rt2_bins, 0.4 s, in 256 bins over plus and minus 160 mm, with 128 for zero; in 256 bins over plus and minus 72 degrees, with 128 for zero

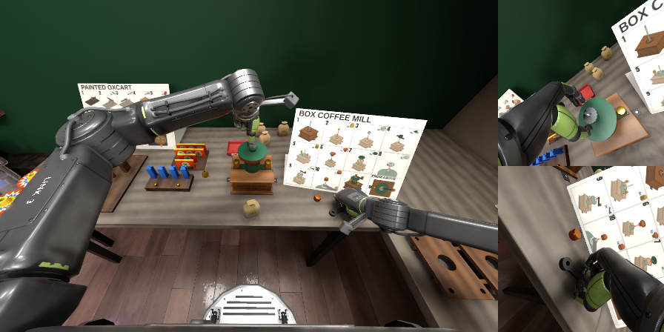R 410 -352 -2, 11 -30 -95, 94 33 1, 4, tips 18 33 106, 18 58 107, 7 45 62, -10 43 56, -22 42 51. L 546 -6 222, 0 0 -100, -100 0 0, 48, tips 15 -15 124, 24 -78 126, 6 -78 125, -10 -40 66, -21 -39 60. Base. Head 0 47. Camera 101 -1 558, 69 0 -73, 0 -100 0

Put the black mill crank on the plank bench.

0 128 128 130 128 128 128 194 127 119 128 127 138 127 128 128 134 128 127 132 128 126 131 128 128 128 128 128 128 127 128 128 128 128 128 128 128 128 128 128 128 128 128 128 128 128 128 128 128 128
